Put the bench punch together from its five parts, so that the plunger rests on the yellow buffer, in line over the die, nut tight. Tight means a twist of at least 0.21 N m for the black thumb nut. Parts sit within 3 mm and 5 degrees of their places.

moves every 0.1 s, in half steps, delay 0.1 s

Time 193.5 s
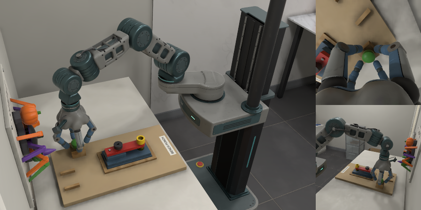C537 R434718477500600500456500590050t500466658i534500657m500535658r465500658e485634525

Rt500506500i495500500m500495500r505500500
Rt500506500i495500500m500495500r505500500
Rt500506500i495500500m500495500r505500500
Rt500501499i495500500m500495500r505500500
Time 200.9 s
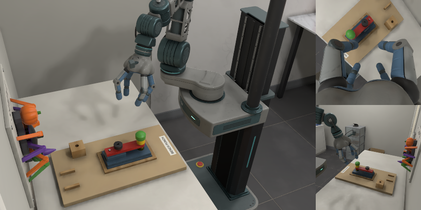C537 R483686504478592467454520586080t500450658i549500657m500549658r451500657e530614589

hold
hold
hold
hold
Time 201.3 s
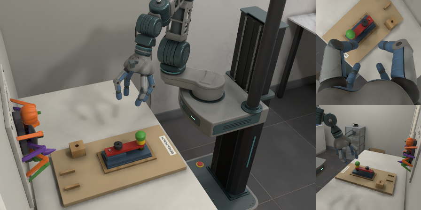C537 R483686504478592467454520586080t500450658i549500657m500549658r451500657e530614589

hold
hold
hold
hold
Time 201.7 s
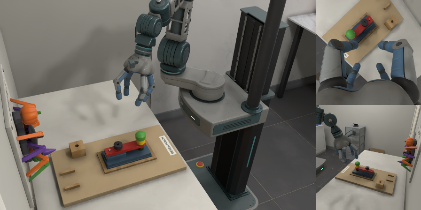C537 R483686504478592467454520586080t500450658i549500657m500549658r451500657e530614589

done
